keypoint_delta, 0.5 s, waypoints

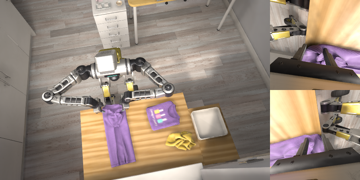R -321 1437 471, 30 95 5, -18 0 98, 44. L -163 1435 487, -30 95 -6, 18 0 -98, 58. Base. Camera 1459, -4 91 40, 100 4 0

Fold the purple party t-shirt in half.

R500503499500501502500501502 L500502500499500504501500496 B500500500
